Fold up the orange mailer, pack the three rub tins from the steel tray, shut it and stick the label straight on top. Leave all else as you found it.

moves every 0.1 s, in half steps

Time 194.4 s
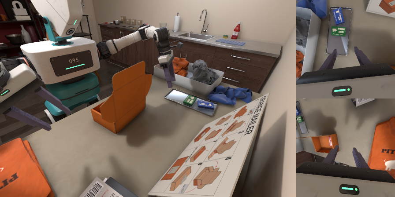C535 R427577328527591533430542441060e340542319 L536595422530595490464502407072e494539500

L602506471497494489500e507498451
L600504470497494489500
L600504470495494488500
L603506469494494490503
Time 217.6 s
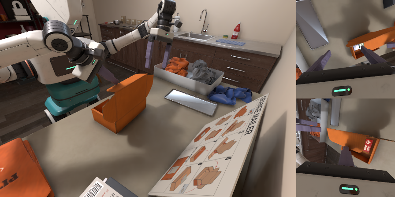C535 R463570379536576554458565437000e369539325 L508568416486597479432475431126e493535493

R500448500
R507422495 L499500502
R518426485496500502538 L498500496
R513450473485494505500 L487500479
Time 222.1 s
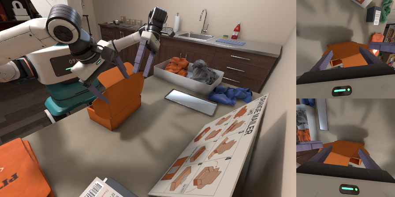C535 R467568362524587543444548433116e380535332 L488568396471587461462452421115e495539491

R486492501477474501500 L493494512509524480500e490470481
R486494501478476499504 L495492513509524480505e493478480
R486492501478476499500 L494492515509524480500e493482480
R487494502477476501504 L492492514509524480504e492480482
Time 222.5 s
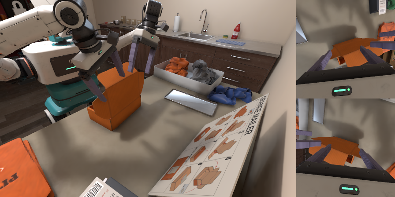C535 R465567362518593533457537417120e382530337 L487567399478593471443463426120e493534487

R486492504477476501500 L493492512509524480500
R486492504479476500500 L493492512509524480500
R492496502488484500500 L495496509505514487500
hold
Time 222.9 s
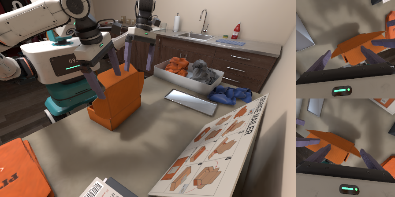C535 R462565363513597521472524407124e383527340 L486565401487597479428476435124e492530484

hold
hold
hold
hold
R495518501500504500500 L496520502502498501500
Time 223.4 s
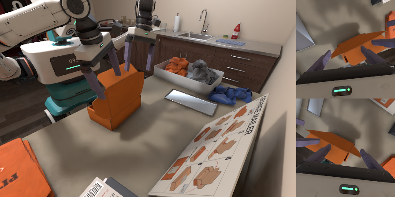C535 R462566363513597522471525407124e383527340 L486566401487597479428476434124e492530484

R489536503500508500500 L493536505501494503500
R492532502502508501500 L494530503501492503500
R497520501502506501500 L496520502501494503500
R498516499502506501500 L499518502499494502500
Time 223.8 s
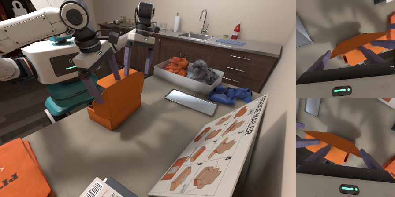C535 R460571364514596522467526409124e380529336 L484571402486596478432474431124e493533487

R497514501501506503500 L499516502499494502500
R500510500
R501510498499502502500
L503510499
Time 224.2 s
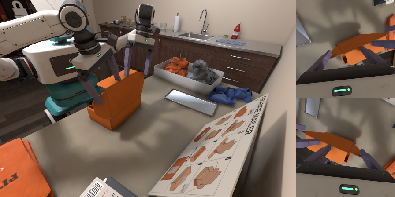C535 R460572364515596524464527411124e380530335 L484572402485596476434472430124e493534488

hold
hold
R497510501501508503500e493494501 L499510502503492502500
R494512503503516502500 L495512504502484504500
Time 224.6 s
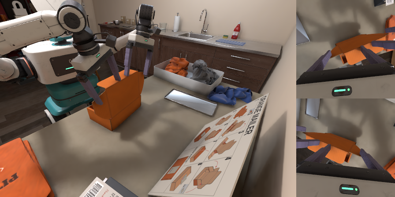C535 R459572364516596525461529413124e379529335 L483572403484595475437470428124e493534489

R493512505505520503500 L493512505501480505500
R494512506507518504496 L491512504501480507496
R496512507510518503500 L492514502500482509500e498500515
R496512507510518503493 L491512500500484509492
